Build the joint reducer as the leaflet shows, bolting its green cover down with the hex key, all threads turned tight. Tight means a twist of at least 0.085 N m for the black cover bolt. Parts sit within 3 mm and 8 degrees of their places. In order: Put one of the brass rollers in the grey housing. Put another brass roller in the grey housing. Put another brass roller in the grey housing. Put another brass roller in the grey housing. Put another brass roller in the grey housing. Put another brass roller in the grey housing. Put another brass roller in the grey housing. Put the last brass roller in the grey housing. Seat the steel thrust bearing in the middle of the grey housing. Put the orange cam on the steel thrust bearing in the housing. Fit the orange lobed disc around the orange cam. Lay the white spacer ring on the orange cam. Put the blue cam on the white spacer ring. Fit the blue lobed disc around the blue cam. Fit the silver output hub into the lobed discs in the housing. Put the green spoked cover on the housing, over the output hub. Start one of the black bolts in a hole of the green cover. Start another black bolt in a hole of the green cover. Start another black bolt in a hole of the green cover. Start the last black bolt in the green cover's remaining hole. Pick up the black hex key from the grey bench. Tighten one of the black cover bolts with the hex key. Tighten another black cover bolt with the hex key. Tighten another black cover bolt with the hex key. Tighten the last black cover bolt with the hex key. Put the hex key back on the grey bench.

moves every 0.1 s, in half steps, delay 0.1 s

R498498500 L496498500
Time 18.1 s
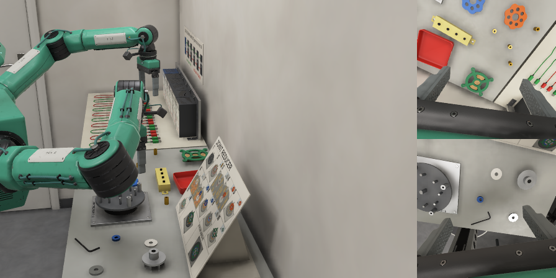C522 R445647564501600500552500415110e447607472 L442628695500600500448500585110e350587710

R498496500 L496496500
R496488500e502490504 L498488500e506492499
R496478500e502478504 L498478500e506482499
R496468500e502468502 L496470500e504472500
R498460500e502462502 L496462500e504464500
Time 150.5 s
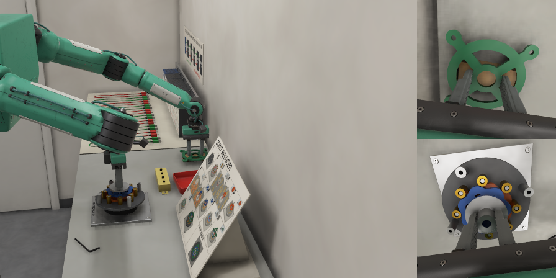C522 R425688611501600499526499403026e441606524 L487706720500600500402500483044e403609721

R500508498
R498508498
R498506498
R498504498
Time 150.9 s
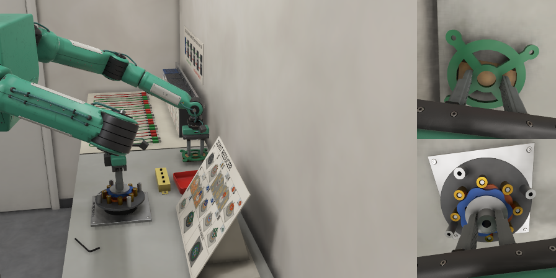C522 R425689611501600499526499403026e440607524 L487706720500600500402500483044e403609721

hold
hold
R498502498500500500510
R498502498500500500509
hold
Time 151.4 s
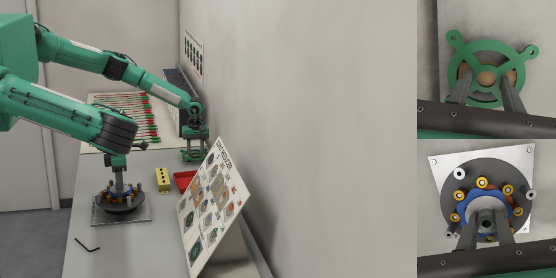C522 R425690611501600499526499403034e440607524 L487706720500600500402500483044e403609721

hold
R498486498 L495484494
R500466498e508476499 L493464491
R494456487500502500500 L483444472500502500500
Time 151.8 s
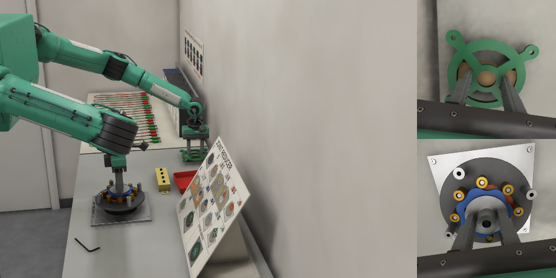C522 R425689611501600499526499403035e440607524 L487705720500600500402500483044e403609722

R484460468502508500500 L465434439500504500500
R471472441502522500500 L448438411500506500500
R462484416504536498500 L438448396500508500500
R457496404506548495487 L435460388500510500500e488480517
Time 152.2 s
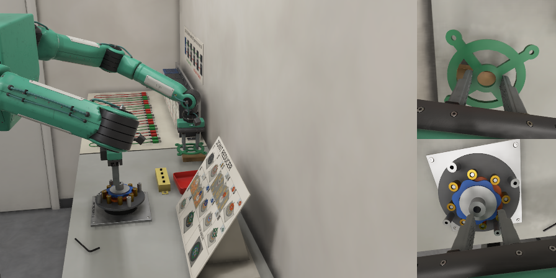C522 R422681605501600500519500402035e441602517 L481693709500600500401500485044e397602730

R457504404506556495500e467518401 L435468386500512502500e497486508
R457512406506562497500e459522400 L435474386498514502500e504494500
R460516408508562497500 L435478388498514502500
R458522410508562497500 L433480389500512500500
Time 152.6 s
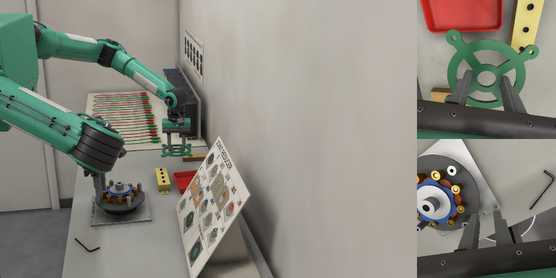C522 R413683582505600505473506404022e431608489 L466686682500600500400500495044e395599733

R458528410508560499500 L433482387500512500500
R460540414508556499500e421526404 L433484383500514500500
R465550419508548499500e422518416 L435486385500514502500
R471552437506536499500e434514435 L435488386500514502500
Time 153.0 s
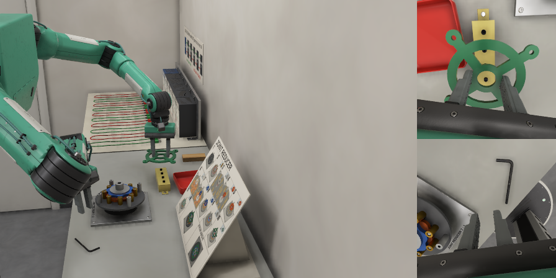C522 R406688566509599508439511421022e419613473 L454683661501600501400501503044e398600730

R479546458504520500500 L433490387498514500500
R490532479502508500500 L433492389498512500500
L433494389500510500500
L438494392500510500500
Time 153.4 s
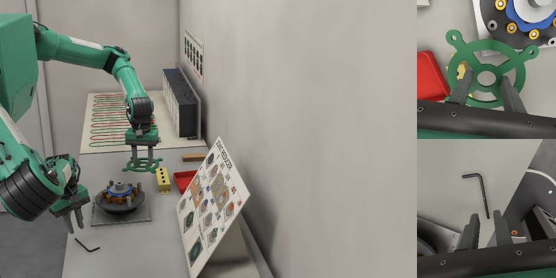C522 R402698556510599510426514434022e408616463 L440681637500600500401500513044e406605721

R498498500 L438498396500508500500
L446500413500506500500e537526432
L461500436e526516449
L478500464
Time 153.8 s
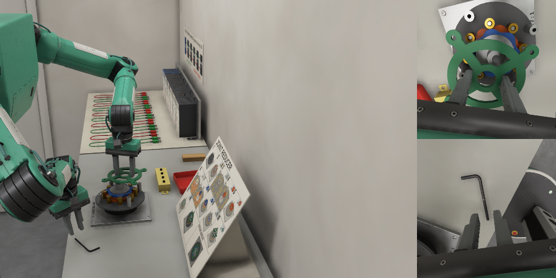C522 R402698556510599510426514434022e407616463 L428681615500600501402500519044e415612706

L489500487
L496500498498500500500
hold
hold
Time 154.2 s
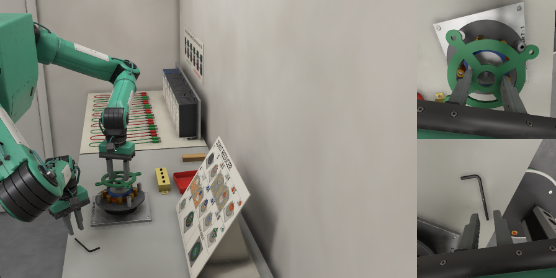C522 R402698556510599510426514434022e407616463 L425682611500600500402500519044e416613702

hold
hold
R496500504 L496498504
hold
hold
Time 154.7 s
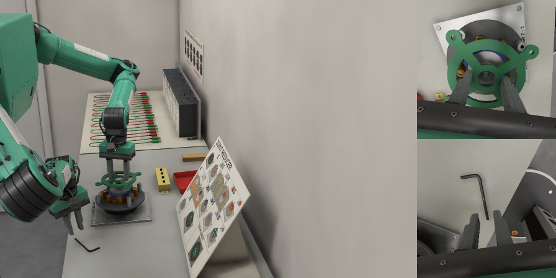C522 R401699556510599510426514434022e408616463 L425682611500600500402500519044e416613702

hold
hold
L498504502
L498508502
L498508502
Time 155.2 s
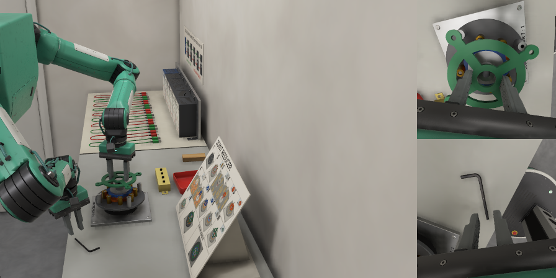C522 R401699556510599510426514434022e408616464 L425683611500600500402500519044e416613702

L498508500
L498508500
L498506500
L500506500
